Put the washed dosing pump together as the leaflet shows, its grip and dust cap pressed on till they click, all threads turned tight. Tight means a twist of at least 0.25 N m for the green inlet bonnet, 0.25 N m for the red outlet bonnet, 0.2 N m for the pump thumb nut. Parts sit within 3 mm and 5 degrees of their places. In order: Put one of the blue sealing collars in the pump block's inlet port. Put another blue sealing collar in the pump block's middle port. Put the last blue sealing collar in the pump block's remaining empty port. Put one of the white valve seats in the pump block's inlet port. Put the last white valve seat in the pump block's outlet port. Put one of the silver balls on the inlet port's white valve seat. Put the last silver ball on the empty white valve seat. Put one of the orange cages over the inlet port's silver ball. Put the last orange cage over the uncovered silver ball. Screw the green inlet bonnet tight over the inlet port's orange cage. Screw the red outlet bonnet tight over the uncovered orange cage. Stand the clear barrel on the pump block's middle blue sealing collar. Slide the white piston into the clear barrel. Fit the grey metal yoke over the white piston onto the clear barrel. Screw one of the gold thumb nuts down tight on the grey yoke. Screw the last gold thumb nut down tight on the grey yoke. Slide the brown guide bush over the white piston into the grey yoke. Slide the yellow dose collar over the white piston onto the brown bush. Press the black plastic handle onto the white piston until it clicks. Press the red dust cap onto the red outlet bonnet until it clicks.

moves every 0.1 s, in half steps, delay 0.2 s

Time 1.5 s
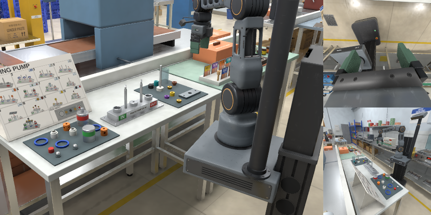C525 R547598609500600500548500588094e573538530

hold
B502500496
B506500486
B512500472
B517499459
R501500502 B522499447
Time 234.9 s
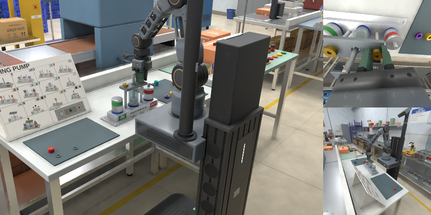C525 R482646635500600501562500578025e523539587

R500500503498612501500
R500500503498612501500
R500500503498612501500
R501500504501612502500
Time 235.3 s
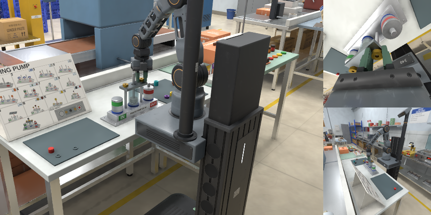C525 R482646635500600500600500507025e523539587

R503500503501612502500
R503500503500612500500
R503500503500612500500
R503500503500612500500
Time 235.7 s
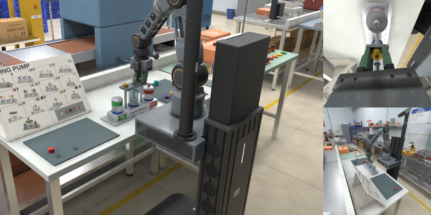C525 R482646635500600500572500431025e523539588

R503500503500612500500
R504500502500612500500
R503500500500612500500
R503500500500606500510
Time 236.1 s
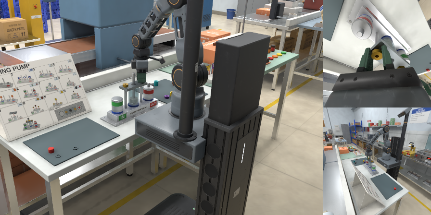C525 R482646635500600500487500401025e523539588

R503500500500564500509
R503498500500524500500
hold
hold
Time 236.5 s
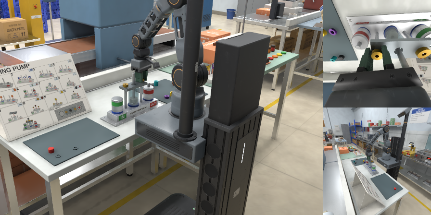C525 R482646635500600500441500419028e523539588

hold
R500500500500492500500
R500500500500452500500
R500500500500412500500
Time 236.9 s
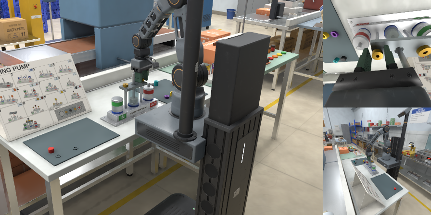C525 R482646635500600500441500419034e523539587

R500500500500394500500
R500500500500388500500
R500500500500388500500
R501500502500388500500
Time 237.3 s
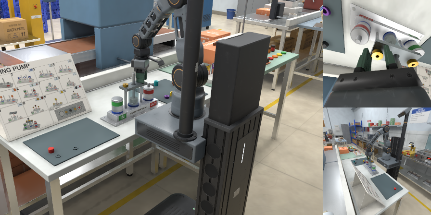C525 R482646635500600500511500401034e523539587

R501500502500388500500
R498500501500390500500
R498500501500388500500
R500500500500388500500
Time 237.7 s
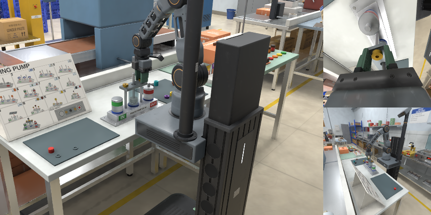C525 R482646635500600500581500441034e523539588

R500500500500388500500
R500500500500388500500
R500500500500390500500
R500500500500388500500
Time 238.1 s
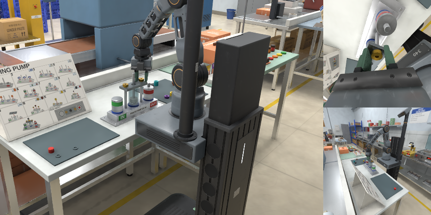C525 R482646635500600500599500510034e523539588

R500500500500388500500
R500500500500388500500
R500500500501390502500
R500500500503390500500
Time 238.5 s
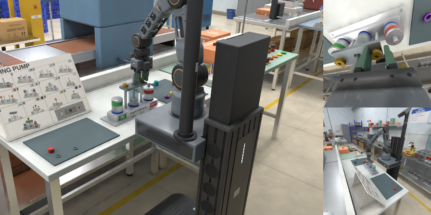C525 R482646635499600500559500581034e523539588

R500500500502388499500
R499500498500388500500
R500500500500388500500
R500500500502388499500
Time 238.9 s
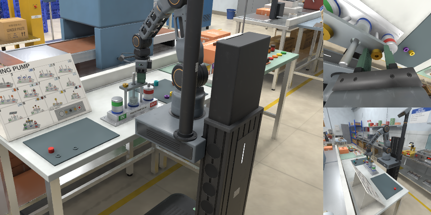C525 R482646635499600501481499598034e523539588

R500500500502388499500
R500500500500386500500
R502500499500388500500
R500500500500388500500
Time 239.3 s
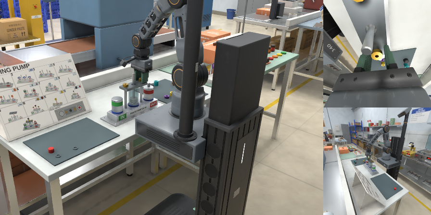C525 R482646635500600501414499552034e523539588

R500500500500390500500
R500500500500396500500
R500500500500434500500
hold
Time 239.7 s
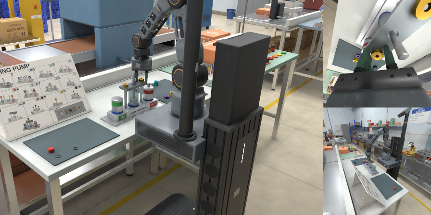C525 R482646635499600500404500472034e523539588

hold
R500500500500500500480
hold
hold
hold
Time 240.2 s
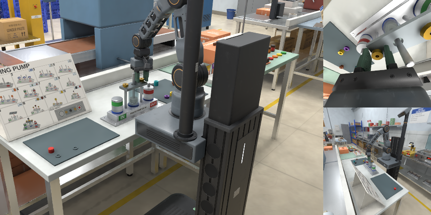C525 R482646635500600500412500453034e523539588

hold
hold
hold
hold
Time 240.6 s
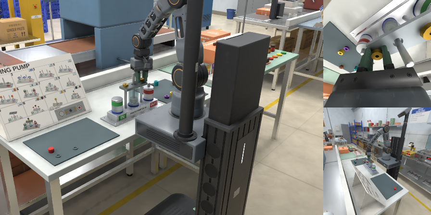C525 R482646635499600500412500453025e523539588

R501500502500546500500
R501500502500594500500
R501500502500610500500
R501500502500612500500
R500500500500612500500
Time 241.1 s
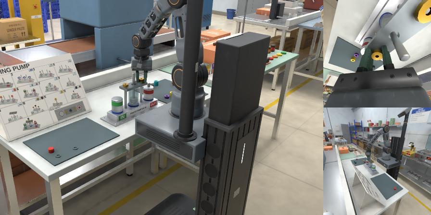C525 R482646635499600500400499506025e523539588

R500500500500610500500
R500500500500612500500
R501500502500612500500
R501500502498612501500
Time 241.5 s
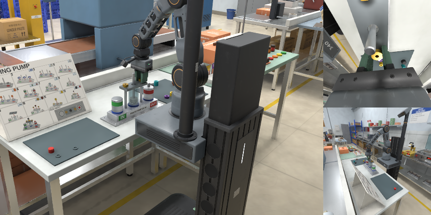C525 R482646635500600501437499578025e523539588

R501500502498612501500
R501500502500612500500
R501500502500610500500
R501500502500610500500
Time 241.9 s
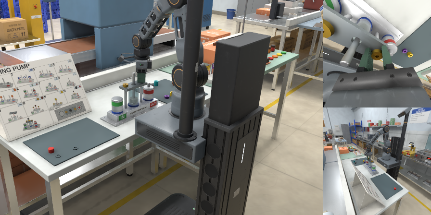C525 R482646635499600500526500597025e523539588

R501500502500612500500
R501500502500612500500
R501500502498614501500
R501500502498612501500
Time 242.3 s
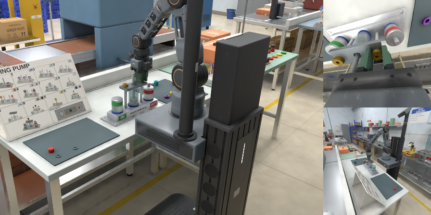C525 R482646635500600501584500555025e523539587

R501500502498612501500
R501500502498612501500
R501500502500612500500
R501500502500612500500
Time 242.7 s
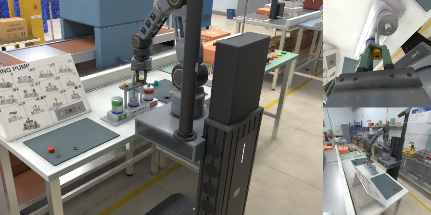C525 R482646635500600500597500475025e523539588

R501500502500610500500
R501500502500612500500
R501500502500612500500
R501500502500612500500
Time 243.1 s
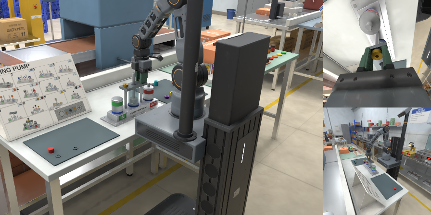C525 R482646635500600500547500412025e523539588

R501500502500612500500
R501500502500612500500
R501500502500606500510
R501500502500568500509
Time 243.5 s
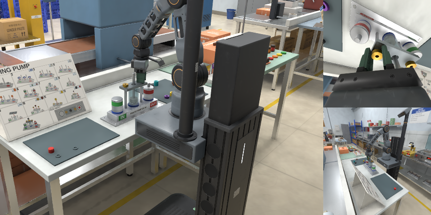C525 R482646635500600500466500406025e523539588

hold
hold
hold
hold
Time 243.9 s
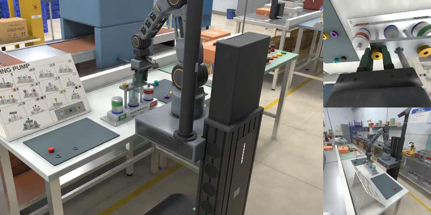C525 R482646635500600500440500420032e523539588

R500500500500492500500
R500500500500454500500
R500500500500412500500
R500500500500392500500
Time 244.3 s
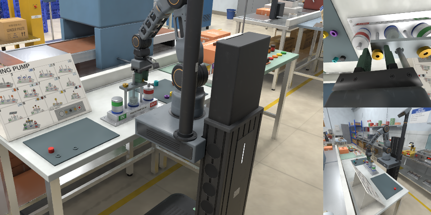C525 R482646635500600500452500412034e523539588

R500500500500388500500
R500500500500388500500
R500500500500388500500
R500498500500388500500
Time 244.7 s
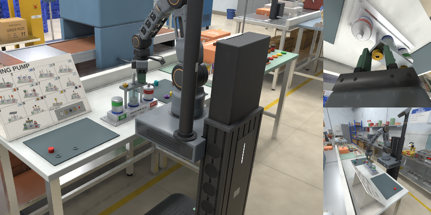C525 R482646635500600501531501405034e523539588

R500498500500388500500
R500500500500388500500
R500500500500396500500
R500500500500436500500
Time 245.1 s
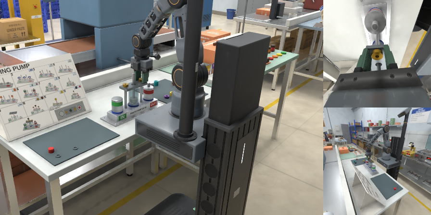C525 R482646635500600501591501459034e523539588

hold
R500500500500496500500
R500500500500500500480
hold
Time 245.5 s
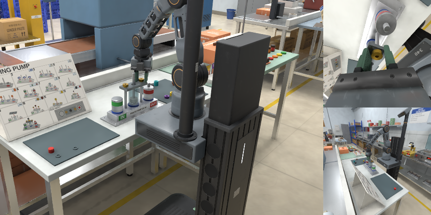C525 R482646635499600500599501487034e523539588

hold
hold
hold
hold
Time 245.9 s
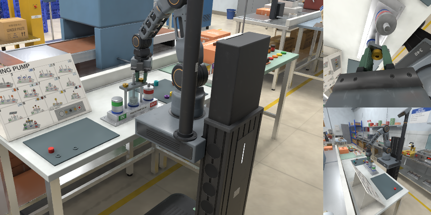C525 R482646635499600501599501487025e523539588

R501500502500506500500
R501500502500540500500
R501500502500578500500
R501500502500594500500
R501500502500598500500
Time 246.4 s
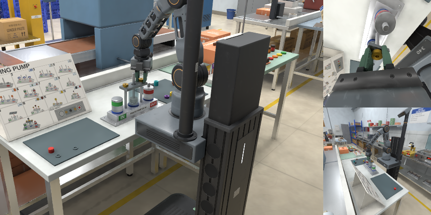C525 R482646635499600501595501467025e523539588

R500500500498598501500
R500500500498596501500
R500500500500590500500
R500500500500582500500
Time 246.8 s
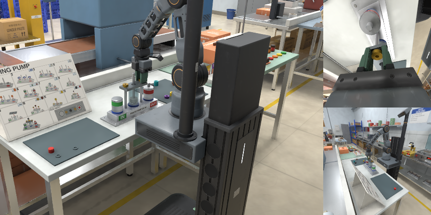C525 R482646635499600500549501413025e523539588

R501500502500566500500
R501500502500552500500
R501500502500538500500
R498500501500526500500
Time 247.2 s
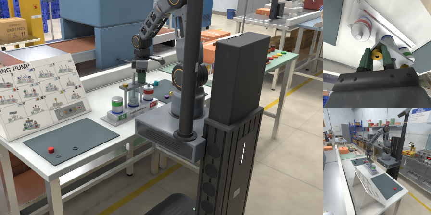C525 R482646635499600500496500400025e523539588

R498500501500518500500
R498500501500514500500
hold
R500500503500506500500
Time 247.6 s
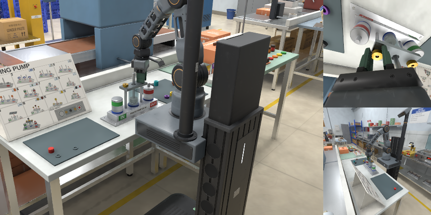C525 R482646635500600500479500402025e523539588

hold
hold
R500500500500500500500
hold
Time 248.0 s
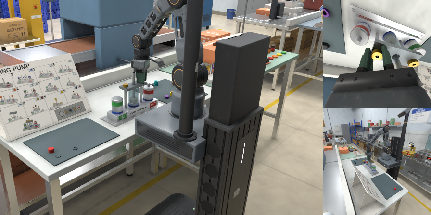C525 R482646635500600500477500403025e523539588

hold
hold
R500500500500500500510
R500500500500500500508
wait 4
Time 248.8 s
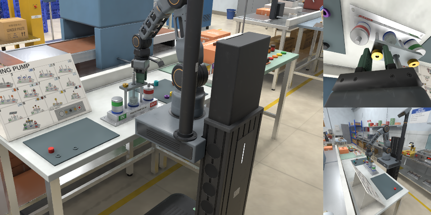C525 R482646635500600500477500403033e523539588

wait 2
R501482502500502500500
R500458503
R501432504
R504420507500498500500
